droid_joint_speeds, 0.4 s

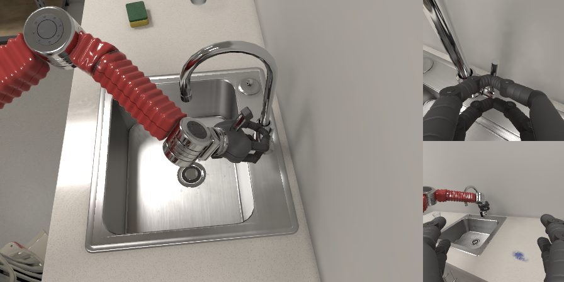R joints 57 30 -25 141 72 -60 115, 384 17 1245, 31 95 -7, 94 -31 -12, 126, tips 18 -74 147, 18 74 147, -18 74 147, -18 -74 147. L joints -29 111 15 86 -126 66 3, 516 761 1030, 26 74 -62, 94 -34 -1, 0, tips 18 2 143, 18 -7 146, -18 -4 145, -18 5 145. Torso joints 401. Camera 733 347 1754, -36 40 -85, 77 64 -2

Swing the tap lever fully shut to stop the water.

[0.00, -0.01, -0.01, 0.00, -0.01, 0.00, 0.00, 0.00, 0.000, 0.000, 0.000, 0.000, 0.000, 0.000, 0.000, 0.000, 0.000, 0.000, 0.000, 0.000, -0.03, 0.01, 0.01, -0.05, 0.02, -0.04, -0.02, 1.00, 0.000, 0.016, 0.020, 0.000, -0.023, 0.033, 0.000, -0.025, 0.033, 0.000, 0.025, 0.033, 0.000]
